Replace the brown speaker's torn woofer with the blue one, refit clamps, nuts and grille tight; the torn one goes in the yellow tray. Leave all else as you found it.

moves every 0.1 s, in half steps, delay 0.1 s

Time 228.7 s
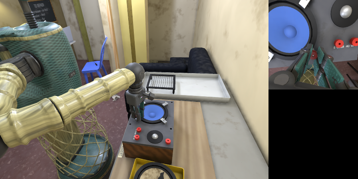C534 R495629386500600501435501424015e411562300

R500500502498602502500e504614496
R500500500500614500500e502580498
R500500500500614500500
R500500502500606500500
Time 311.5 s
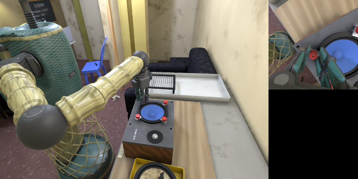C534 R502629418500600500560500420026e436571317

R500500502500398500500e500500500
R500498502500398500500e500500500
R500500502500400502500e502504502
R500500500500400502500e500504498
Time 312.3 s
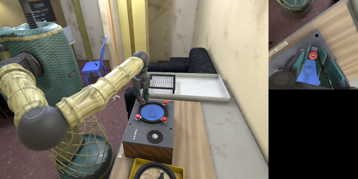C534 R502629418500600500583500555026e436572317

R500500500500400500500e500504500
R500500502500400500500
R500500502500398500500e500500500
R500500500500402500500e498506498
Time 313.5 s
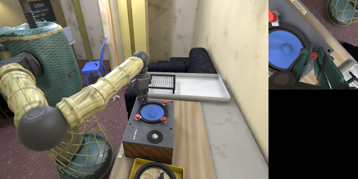C534 R502629418500600500474500597016e436572317

R500500502500502500500
R500500502500534500500e502502502
R500500502500576500500e500500500
R500500502500598500500e500500500
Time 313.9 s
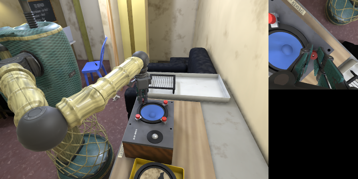C534 R502629418500600500484500599015e436572317

R500500502500602500500e500498500
R500500502500602500500e500498500
R500500502500602500500e500498500
R500500502500600500500e500498500
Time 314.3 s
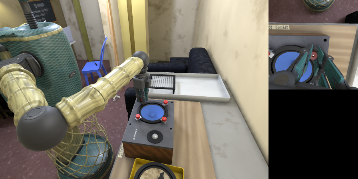C534 R502629418500600500556500583015e436572317

R500500502500600500500e500500500
R500500502498602500500e502502502
R500500502498600500500e502500500
R500500502498600500500e502498502
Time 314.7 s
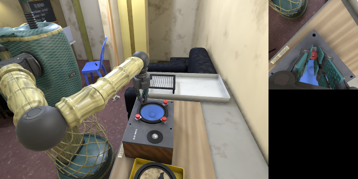C534 R502629418500600500599500513015e436572317

R500500502500602500500e500492500
R500498502500602500500e500498500
R500500502500600500500e500496500
R500500502498600500500e502500502
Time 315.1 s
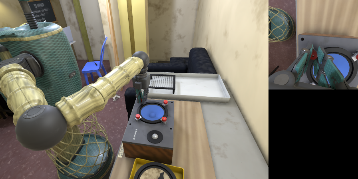C534 R502629418500600500586500449015e436571317

R500500502498600500500e502500500
R500498502498600500500e502498502
R500498502498602498500e502496502
R500498502498600498500
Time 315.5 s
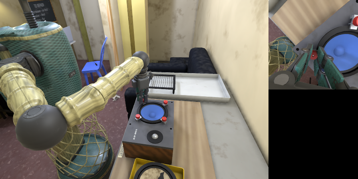C534 R502629418500600500529500404015e436570317

R500498502500602500500e500492500
R500498502500602500500e500500500
R500498500500600500500e498500498
R500498500500600500500e498498498
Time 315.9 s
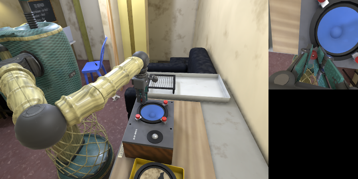C534 R502629418500600500455500411015e436570317

R500498502498602500500e504496504
R500498502498602500500e504496504
R500498502498600500500e502494502
R500498500500578500500
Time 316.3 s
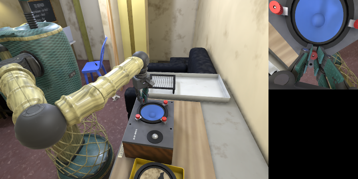C534 R502629418500600500406500466015e436570317

R500498500500538500500
hold
hold
hold
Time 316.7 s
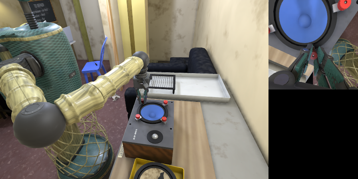C534 R502629418500600500400500500015e435568317

hold
R500498502500484500511e502502502
R500498502500464500500
R500500500500436500500e502504502
R500500500500414500500e502506502
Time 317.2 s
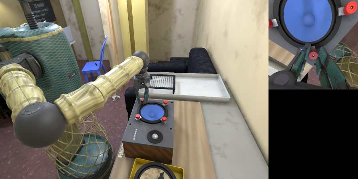C534 R502629418500600500402500482027e436568317

R500502500500402500500e502506502
R500500500500400500500e502502502
R500498502500398500500e502504502
R500500502500398500500e502504502
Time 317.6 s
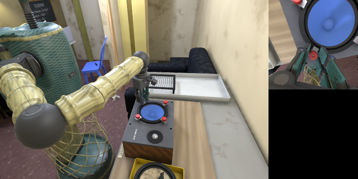C534 R502629418500600500447500415026e436570317

R498500500500400500500e498504498
R500498500500400500500e502502502
R498500500500398500500e500506500
R500500502500398500500
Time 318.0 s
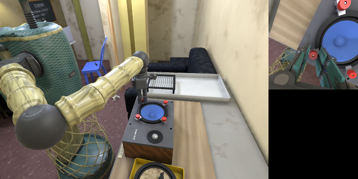C534 R502629418500600500510500400026e436570317

R500500500500400500500e500502500
R500500500500400500500e500506500
R500500500500398502500e504506504
R500500500500398500500
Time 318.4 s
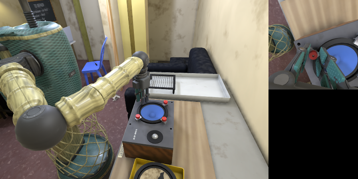C534 R502629418500600500581500441026e436571317

R500498502500398500500e500498500
R500498502500400500500e502504502
R500500502500400500500e502504502
R500500500500400500500e500504500
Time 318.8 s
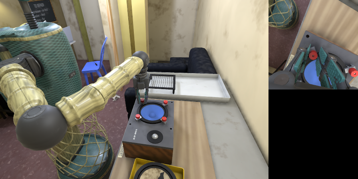C534 R502629418500600500600500503026e436571317

R500500500500398500500e500504500
R500500500500398500500e500506500
R500500500500400500500
R500500502500400500500e500498500
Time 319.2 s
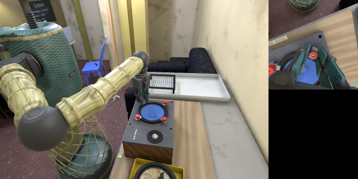C534 R502629418500600500570500571026e436572317

R500498502500398500500e500502500
R500500500500402502500e502506502
R500500500500434500500
R500500502500472500500
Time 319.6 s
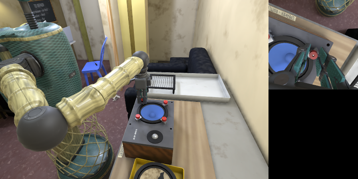C534 R502629418500600500507500600026e436572317

hold
hold
R500500500500500500473
hold
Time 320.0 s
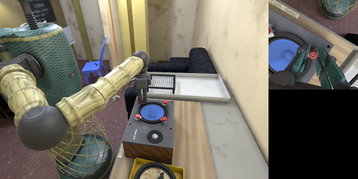C534 R502629418500600500500500600023e436572317

hold
hold
R500500500500504500500
R500500500500534500500
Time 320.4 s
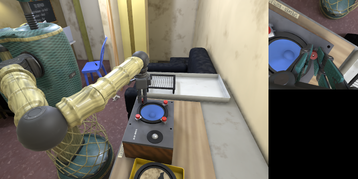C534 R502629418500600500501500600015e436572317

R500500500500574500500e500502500
R500500502500596500500
R500500502500600500500e500496500
R500500502500602500500e500500500
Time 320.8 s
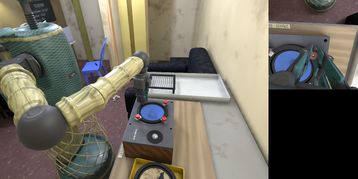C534 R502629418500600500560500580015e436571317

R500500502500602500500e500502500
R500500502500600500500e500498500
R500500502500600500500e500498500
R500500502498600500500e502498502
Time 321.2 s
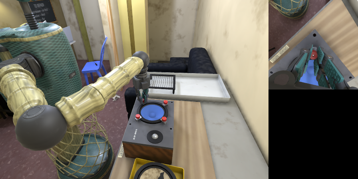C534 R502629418500600500597500526015e436571317

R500500502498602500500e502496502
R500500502500602500500e498496498
R500500502500602500500e500496500
R500500502498602500500e502496502
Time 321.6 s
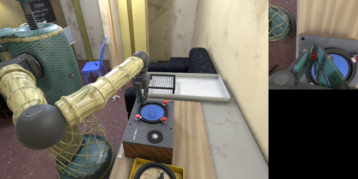C534 R502629418500600500583500444015e436570317

R500500502498600500500e502496502
R500500502498600500500e502496502
R500500502500602498500e498496498
R500500502500602498500e498496498
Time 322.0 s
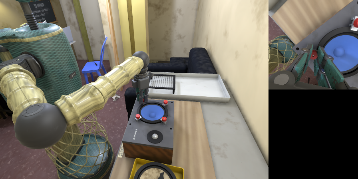C534 R502629418500600500532500405015e436569317

R500500500498600500500e502496502
R500500500498600500500
R500500500498602500500e500494500
R500500500498602500500e502498502
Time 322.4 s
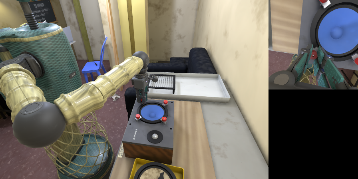C534 R502629418500600500458500409015e435568317

R500500500498602500500e504498504
R500500500498600500500e502496502
R500500500498600500500
R500500500498600500500e502494502
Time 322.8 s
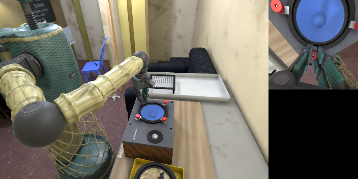C534 R502629418500600500407500463015e435568317

R500500500498600500500e502498502
R500500500500580500500
R500500500500538500500
R500500500500510500500
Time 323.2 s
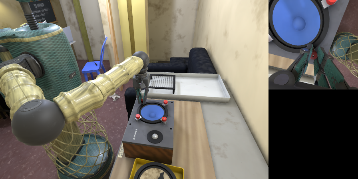C534 R502629418500600500403500525015e435566317

hold
hold
R500500500500484500511e502504502
R500500500500464500500
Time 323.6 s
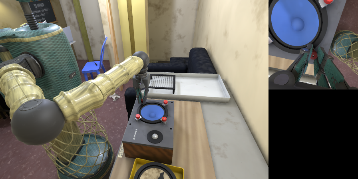C534 R502629418500600500403500525015e435566317

R500500500500436500500e502504502
R500500502500412500500e502510500
R500500502500402500500e500508498
R500500500500398500500e500502500
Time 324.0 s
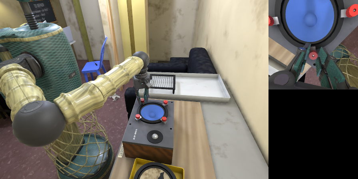C534 R502629418500600500404500473027e436567317

R498500500500398500500e498506498
R500498500500398500500e500506500
R500498500500400500500e502504502
R500500502500398500500e502502502
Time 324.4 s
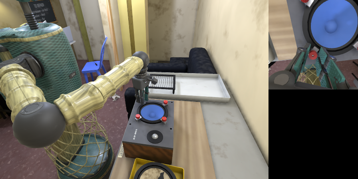C534 R502629418500600500449500414026e435568317

R500500502500398500500e502502502
R500500502500400500500e502504502
R500500500500400500500e502506502
R500500500500400500500e502506502
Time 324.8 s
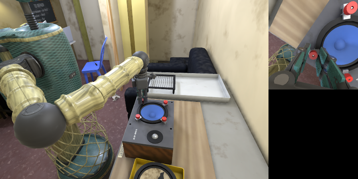C534 R502629418500600500522500402026e436569317

R500500500500400500500e500502500
R500500500500400500500e500504500
R500500500500400500500e500504500
R500500502500398502500e502504502
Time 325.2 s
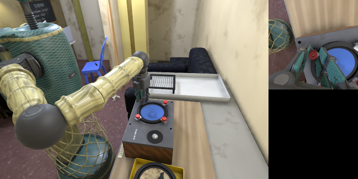C534 R502629418500600500582500443026e436570317

R500498502500398502500
R500498500500400500500e502504502
R500498500500400500500
R498502500500400500500e500504500
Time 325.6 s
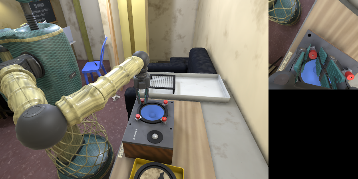C534 R502629418500600499597500525026e436570317

R500500502502400500500e498510498
R500500500502398500500e498510498
R500500500500398500500e500502500
R498500502500402500500e500502500
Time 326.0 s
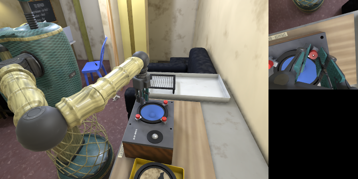C534 R502629418500600500554500584026e436571317

R500500502500432500500
hold
R500500500500496500500
hold
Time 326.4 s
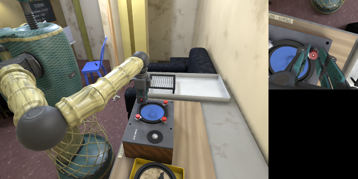C534 R502629418500600500526500597026e436571317

R500500502500500500473
hold
hold
hold
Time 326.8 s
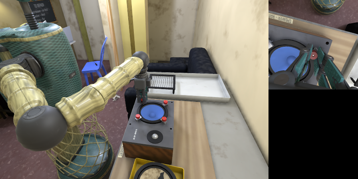C534 R502629418500600500526500597016e436571317

R500500500500502500500
R500500500500536500500e500504500
R500500500500576500500
R500500500500598500500e498498498
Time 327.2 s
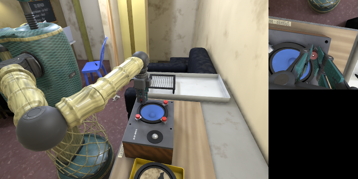C534 R502629418500600500551500586015e436571317

R500500500500600500500e498500498
R500500500500602500500e500500500
R500500502500602500500e500498500
R500500502498602500500e504496504
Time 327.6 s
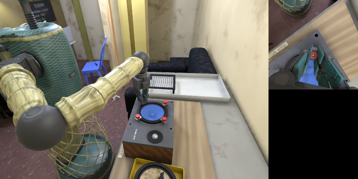C534 R502629418500600500596500527015e435571317

R500500502498600500500e504496504
R500500502500600500500e500496500
R500500500500602500500e498496498
R500500500500600500500e498496498
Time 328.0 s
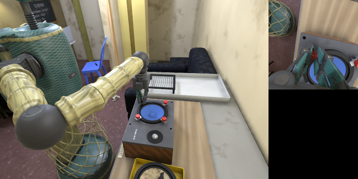C534 R502629418500600500593500462015e436570317

R500500500500600500500e498496498
R500500502498602500500e502494502
R500500502498602500500e502494502
R500500502498602500500e502498502
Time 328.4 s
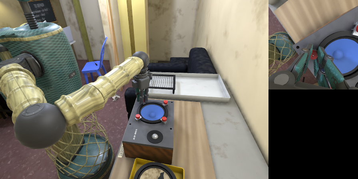C534 R502629418500600500542500409015e436569317

R500500500498602500500e502498502
R500500500498600500500e502496502
R500500500498602500500e500492500
R500500500498602500500e500494500
